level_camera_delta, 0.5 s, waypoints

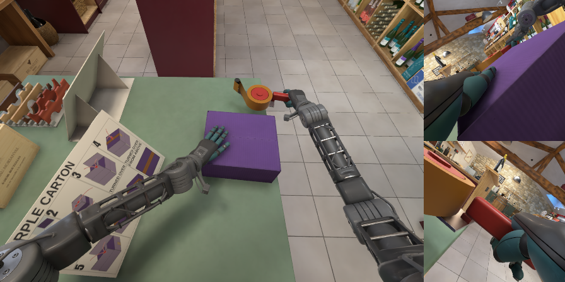R 347 653 610, 0 90 44, 1 -44 90, 0, tips 30 77 89, 21 105 124, 4 36 77, -7 20 77. L 7 644 341, 21 91 36, -46 41 -79, 30, tips 55 -104 74, 27 -143 97, 4 -153 103, -18 -144 98. Base. Head -25 58. Camera 709, 0 85 53, 100 0 0

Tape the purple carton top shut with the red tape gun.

R499482499500500502500t500514479i500494503m499503497r500500499 L498509496496500502486t501501500i501496493m499508507r500502503 B500500500
